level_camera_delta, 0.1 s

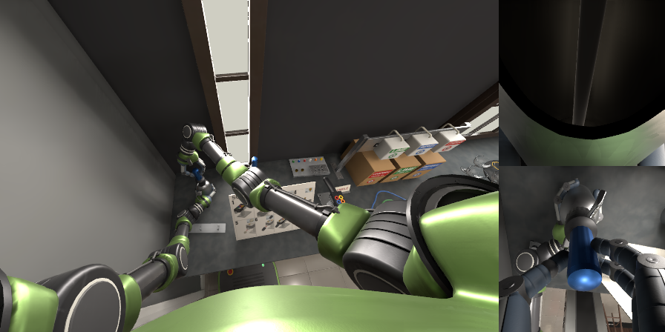R -265 715 429, 10 99 -13, 88 -3 47, 20, tips 0 -20 144, 12 17 146, -12 18 145. L -262 925 464, -1 22 97, 100 0 1, 37, tips 0 29 143, 12 -25 144, -12 -26 145. Base. Camera 974, 0 84 55, 100 0 0

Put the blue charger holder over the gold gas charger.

R500503501500508500485t500520493i500479491m500482493 L500503499500500500485t500476492i500511499m500519495 B500500500
